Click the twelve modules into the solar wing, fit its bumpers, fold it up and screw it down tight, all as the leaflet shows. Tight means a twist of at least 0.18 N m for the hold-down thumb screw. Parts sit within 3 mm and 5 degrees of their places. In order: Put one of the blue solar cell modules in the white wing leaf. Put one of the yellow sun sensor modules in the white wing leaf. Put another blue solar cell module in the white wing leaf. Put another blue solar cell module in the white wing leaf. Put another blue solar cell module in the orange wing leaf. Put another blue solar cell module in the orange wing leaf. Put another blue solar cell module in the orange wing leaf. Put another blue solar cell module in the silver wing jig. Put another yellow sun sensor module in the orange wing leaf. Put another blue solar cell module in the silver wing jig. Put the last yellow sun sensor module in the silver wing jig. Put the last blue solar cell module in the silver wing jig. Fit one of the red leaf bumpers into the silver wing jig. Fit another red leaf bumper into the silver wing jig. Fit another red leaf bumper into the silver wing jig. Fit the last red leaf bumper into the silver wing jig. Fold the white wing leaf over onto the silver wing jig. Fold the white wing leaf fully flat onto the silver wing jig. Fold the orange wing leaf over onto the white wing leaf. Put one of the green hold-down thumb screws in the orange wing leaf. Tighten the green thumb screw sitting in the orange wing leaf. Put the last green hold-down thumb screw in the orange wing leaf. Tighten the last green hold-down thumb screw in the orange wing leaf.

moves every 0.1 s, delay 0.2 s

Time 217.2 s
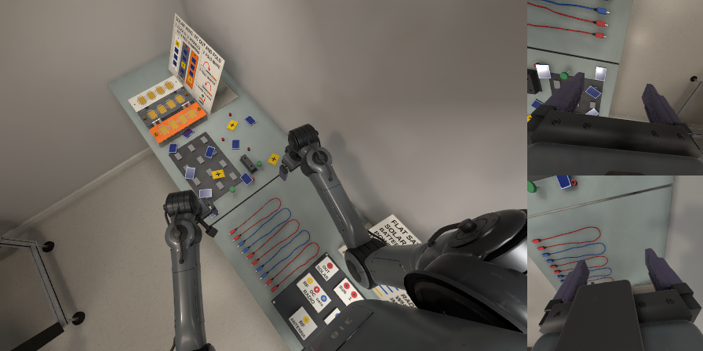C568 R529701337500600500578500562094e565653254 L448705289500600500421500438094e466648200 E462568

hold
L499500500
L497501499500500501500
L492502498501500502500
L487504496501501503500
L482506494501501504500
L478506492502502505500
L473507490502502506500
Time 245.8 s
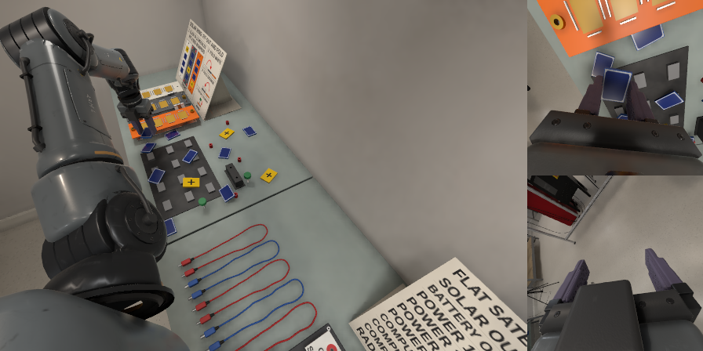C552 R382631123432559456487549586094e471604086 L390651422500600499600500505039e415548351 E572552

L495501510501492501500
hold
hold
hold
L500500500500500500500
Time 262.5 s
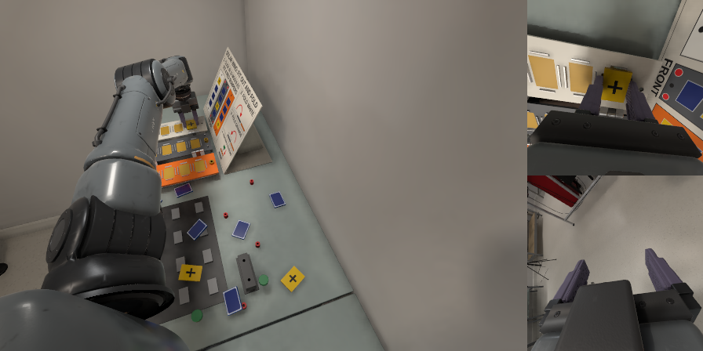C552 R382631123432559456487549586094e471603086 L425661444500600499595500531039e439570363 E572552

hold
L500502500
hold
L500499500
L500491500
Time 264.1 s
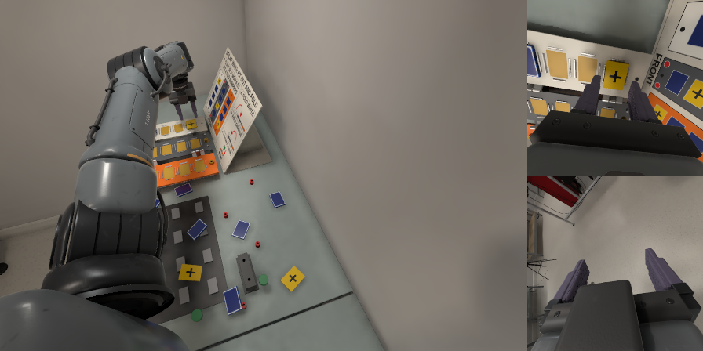C552 R382631123432559456487549586094e471604086 L425651444500600500595500531046e439565363 E572552

Le499494499
Le500493499
hold
hold
hold
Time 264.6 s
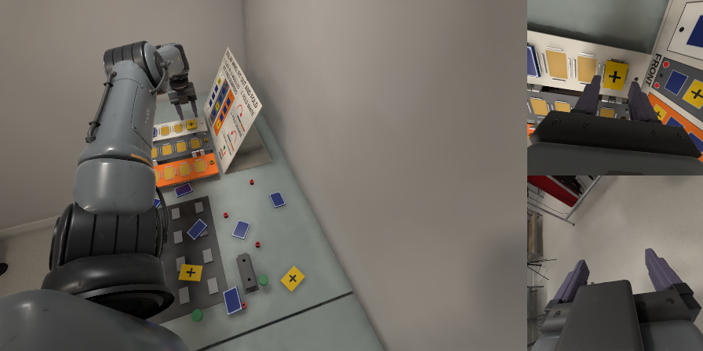C552 R382631123432559456487549586094e471604086 L425652444500600500595500531046e438561362 E572552

L501500490500495500460e496485497
L502499479500488500460e492469493
L502498468500482500460e487460488
L502499459500477500500e482459484
L502498452499474500500
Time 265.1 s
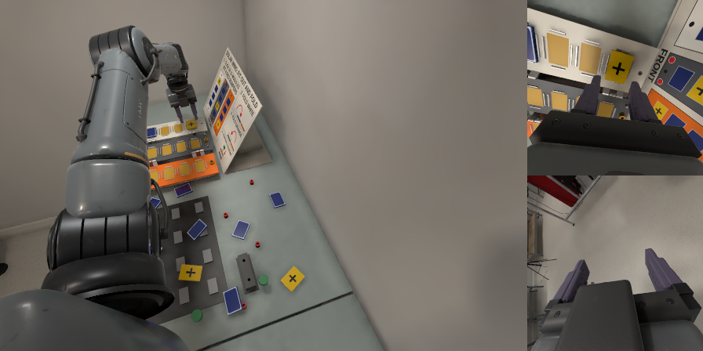C552 R382631123432559456487549586094e471604086 L426651438500600500591500542046e437555361 E572552

L503498449499472500464
L504499449499472500500
L504499450499472500500
L504500450499471500500
L504500450500471499500
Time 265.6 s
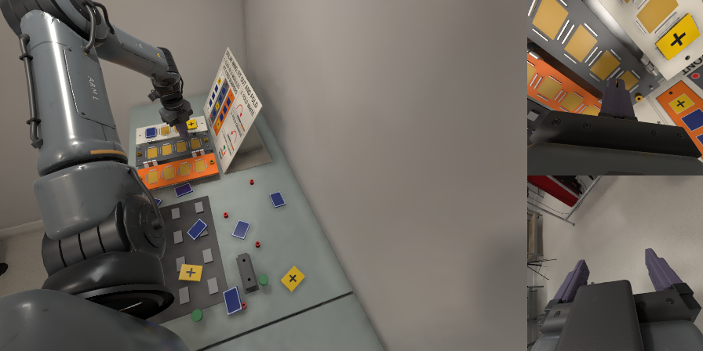C552 R382631122432559456487549586094e471603086 L427650412500600501559500581000e424534350 E572552

L504501450500472499500
L504501450499472500500
L504502450499471500500e484488479
L503502451499472500500
L503504456499474500500
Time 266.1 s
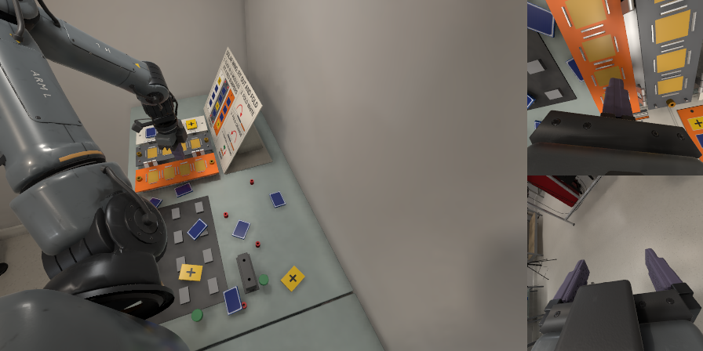C552 R382631122432559456487549586094e471603086 L429651384500600501508499600000e411525336 E572552

L503508464500477500500
L502512476500486500500e498501499
L501514488e504503506
L500510496499499499500e503504506
L500504499
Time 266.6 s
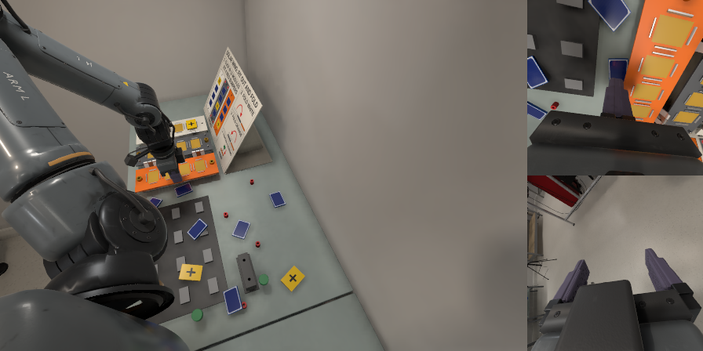C552 R382631122432559456487549586094e471604086 L431654365500600501470499595000e406523330 E572552

L500501500500500500500
hold
hold
L501506500
L501512501
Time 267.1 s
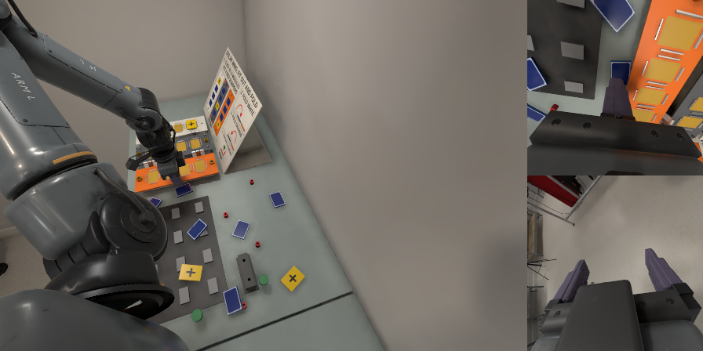C552 R382631122432559456487549586094e471604086 L431657364500600501469500595000e406524331 E572552

L501515501
L500515501
L500515500
L500515500
L500513500500500501500
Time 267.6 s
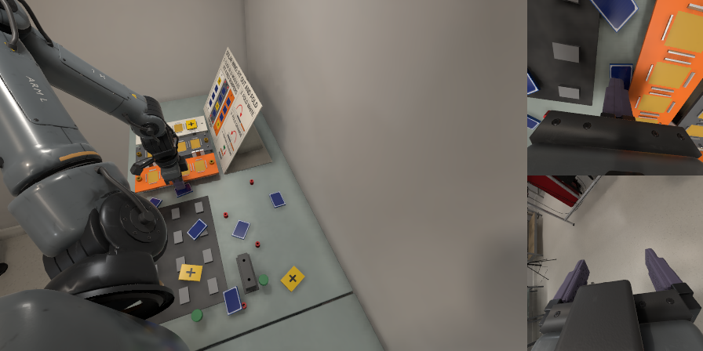C552 R382631123432559456487549586094e471604086 L431664365500600500469500595000e407528335 E571552

L500511500
L500509500
L500506499
L502503495
L503502491
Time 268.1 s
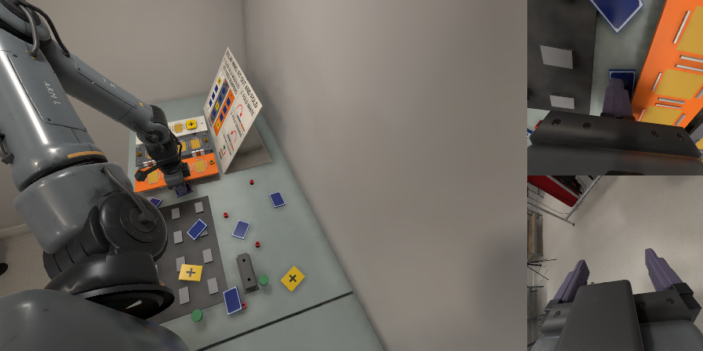C552 R382631123432559456487549586094e471604086 L431670365499600500469500595000e408533340 E571552

L504502489
L504502489
L503497492
L501490495499500500540
L500482501500500500540
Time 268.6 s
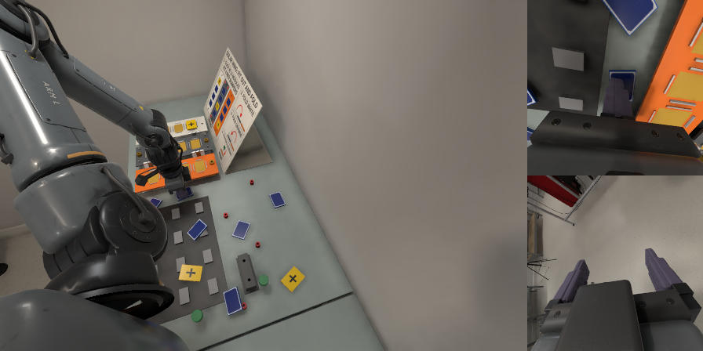C552 R382631123432559456487549586094e471604086 L432670360500600500469499595000e408533339 E572552

L499476504500500500540
L498473505500500500540
L498472506499500500540
L498474506499500500540
L498479505500500500528
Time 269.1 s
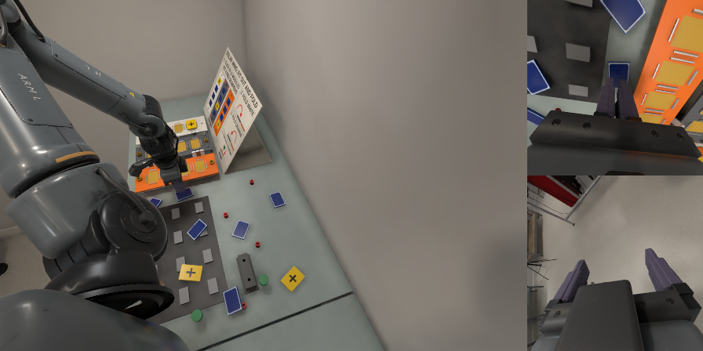C552 R382631123432559456487549586094e471604086 L432659362500600500469500595016e407525333 E572552

L499488503
hold
hold
hold
L500500500500506500516
L500500500500514500500
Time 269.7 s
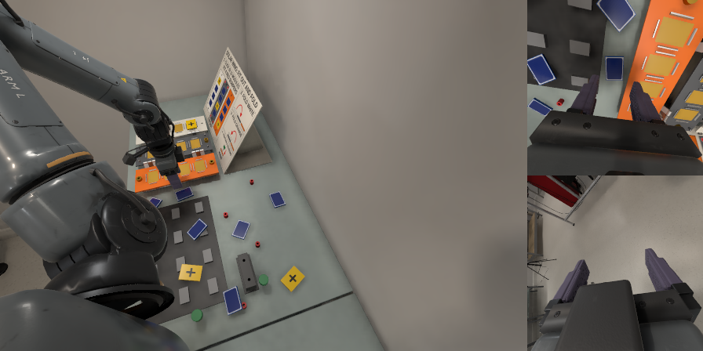C552 R382631123432559456487549586094e471604086 L432651363500600500469500595051e407520327 E572552

L500500500500521500500
L500500500500526500500
L500500500500529500500
L500500500500530500500
L500500500500531500500
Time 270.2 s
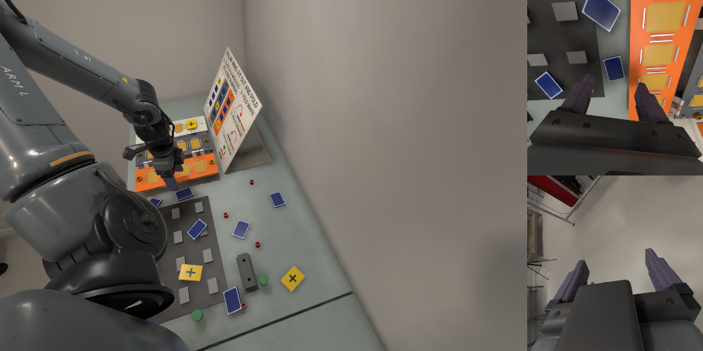C552 R382631123432559456487549586094e471604086 L432651363499600500498500600067e409518328 E572552

L500500500500531499500
L500500500500531500500
L500500500500531500500
L501500499500530500500
L500501500500529500500
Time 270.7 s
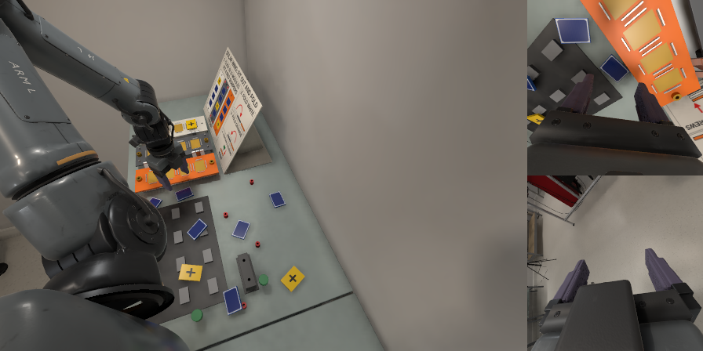C552 R382631123432559456487549586094e471604086 L431651363500600500549500587067e413516329 E571552

L500503500500524500500
L501506500500517500500
L501513499500509500500
L501517499500503500500
L500511499
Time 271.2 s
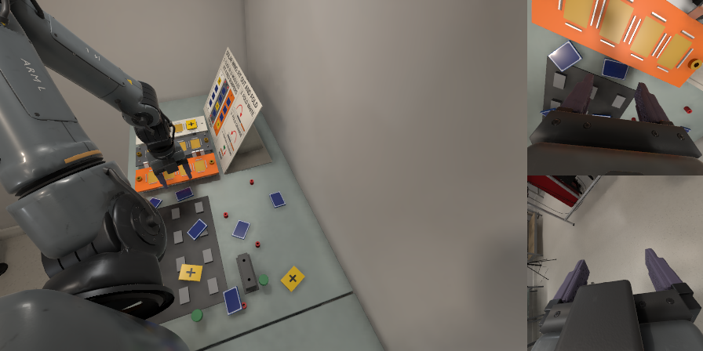C552 R382631123432559456487549586094e471604086 L432652363500600500586500552067e416516331 E572552

hold
L500500501
hold
hold
hold
L500507499
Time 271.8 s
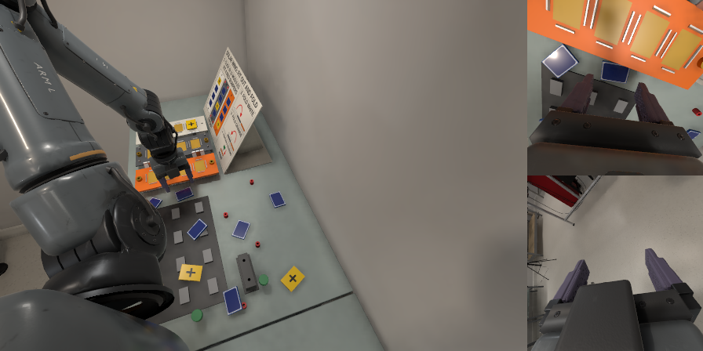C552 R382631123432559456487549586094e471604086 L432657363500600500588500547067e416519334 E572552

L500513499
L500515500
L499514500
L499513499
L500513500
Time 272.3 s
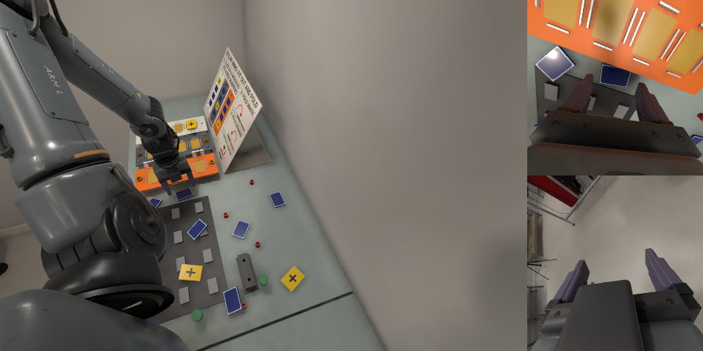C552 R382631123432559456487549586094e471604086 L432663363500600500588500547067e416523337 E572552

L500513501
L500513500
L500511500
L500508500
hold
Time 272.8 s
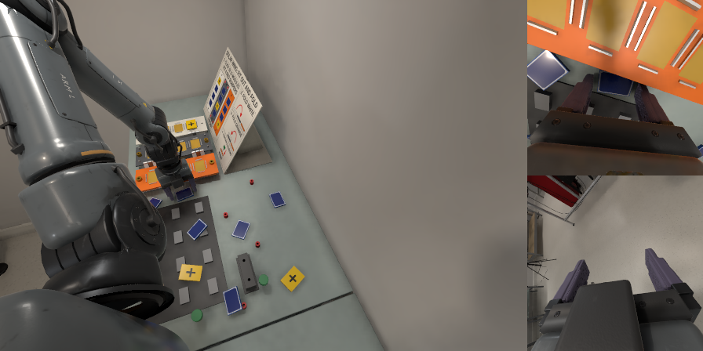C552 R382631123432559456487549586094e471604086 L432670363500600500588500547067e416528342 E572552

hold
L500500500500500500485
hold
hold
hold
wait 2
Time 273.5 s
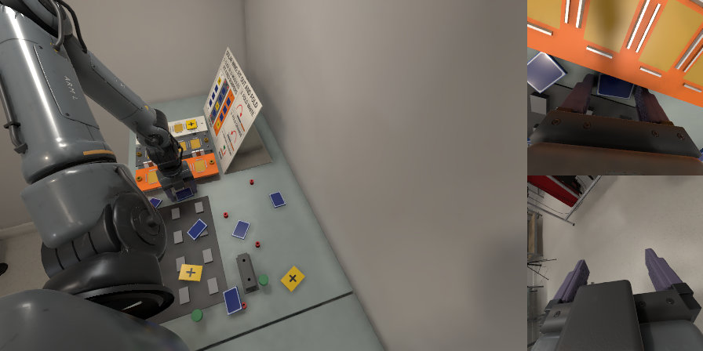C552 R382631123432559456487549586094e471604086 L432671363500600500588500547067e416530343 E572552

hold
hold
L500492500
L500483500
L500474500
L499468501
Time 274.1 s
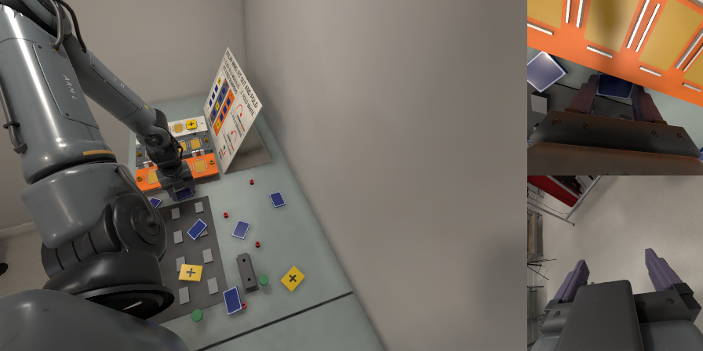C552 R382631123432559456487549586094e471604086 L432670363500600500588500547055e416529342 E572552

L498467505500503500500
L495472511499508500500
L489480525499517500500
L483488538500526500500
L480494545500531499500
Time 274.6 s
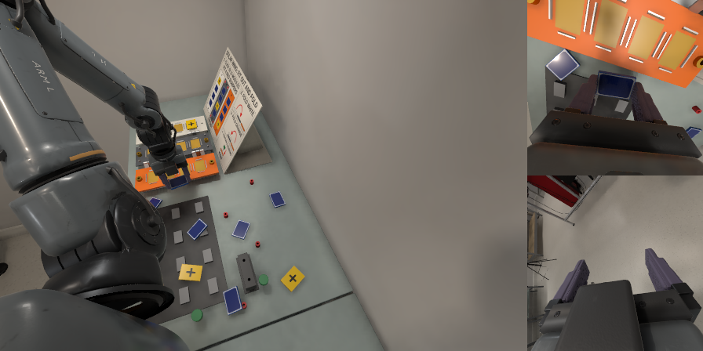C552 R382631122432559456487549586094e471604086 L431654365500600500591500542055e417517333 E572552

L479497546500532499500
L479498546500532500500
L480499546500532500500
L479500547501533500500
L479500547501533500500
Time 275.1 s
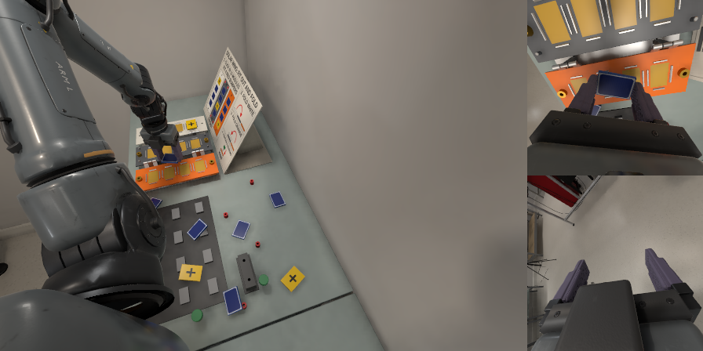C552 R382631123432559456487549586094e471604086 L420650388500600499599500487055e422520339 E572552

L479501546500532500500
L479501546501532500500
L479502547501532500500
L479503546501532500500
L481505542501530500500
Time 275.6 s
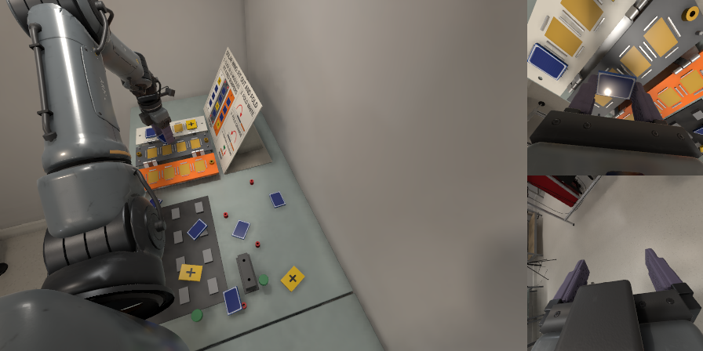C552 R382631123432559456487549586094e471604086 L409651414500600499573499432055e427534351 E572552

L485508535501525500490
L490513522501516500490
L495516511501506500490
L499511504
L500504501500500500500
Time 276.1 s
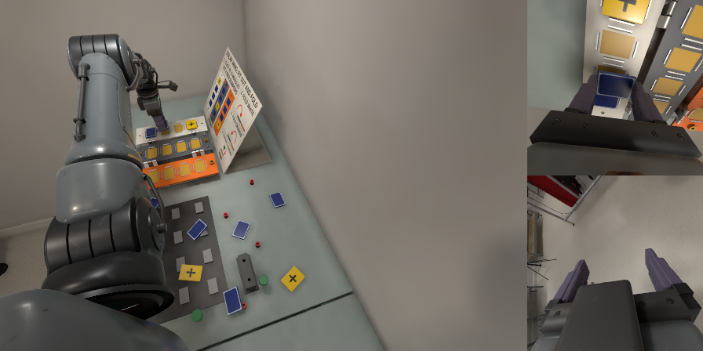C552 R382631123432559456487549586094e471604086 L400654433500600499533499406055e426557359 E572552

L500500501
hold
hold
hold
L500503501501500500500
L499507501
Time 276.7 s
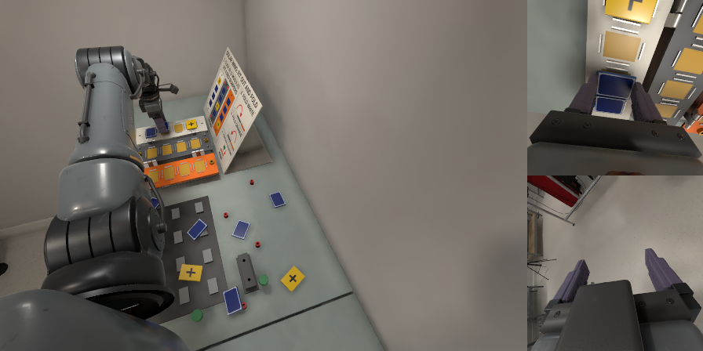C552 R382631123432559456487549586094e471604086 L399657435500600500531500405055e426561359 E572552

L499509500501500500500
L500508500
L500507501
L500507500
L500508500
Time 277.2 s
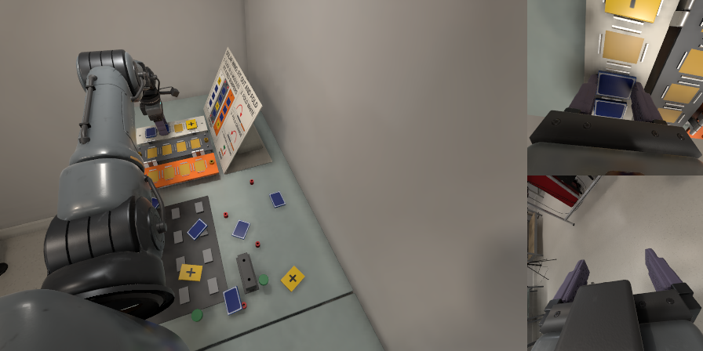C552 R382631122432559456487549586094e471604086 L399661435500600501531501405055e426563359 E572552

L500511499
L500512499
L500512500
hold
hold
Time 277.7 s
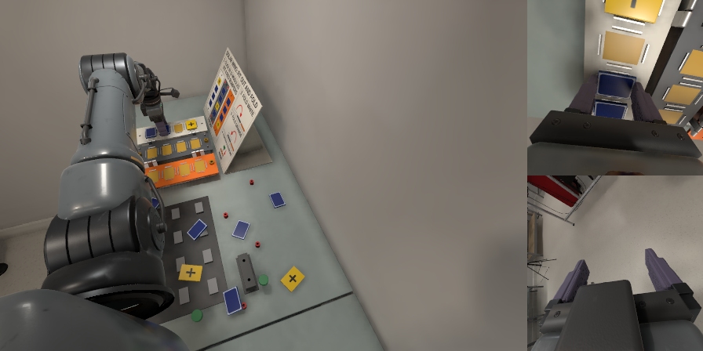C552 R382632123432559456487549586094e471604086 L399661435500600500531500405055e426565359 E572552

L500509500
L500505500
L500503500
L500502500
hold
L500501500
hold
hold
hold
L500501500501500500510
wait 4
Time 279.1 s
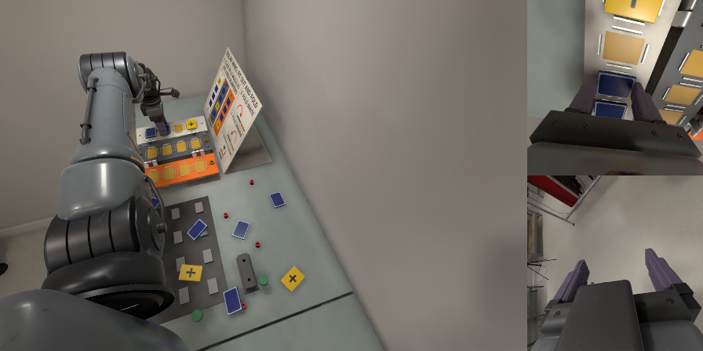C552 R382631123432559456487549586094e471604086 L399661435500600501531501405055e426564359 E572552

hold
L500499500500500500500
L500489500
L502480499500499500486
L510476490500495500500
